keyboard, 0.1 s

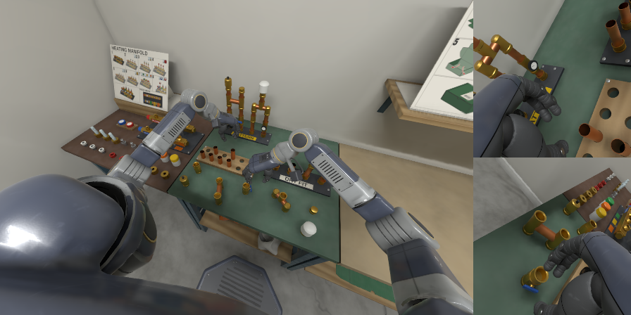R 79 525 316, 1 100 -1, -100 1 7, 39, tips 15 19 124, 24 73 125, 6 73 125, -10 41 66, -22 39 60. L -31 488 514, 1 100 0, -87 1 -50, 31, tips 15 -24 124, 24 -70 125, 7 -70 125, -10 -40 66, -22 -39 59. Base. Head 22 51. Camera 1445, 0 78 63, 100 0 0

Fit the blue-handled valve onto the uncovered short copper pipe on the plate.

R> a11 f9 w3 q2 x1 L> a18 f17 w6 x1
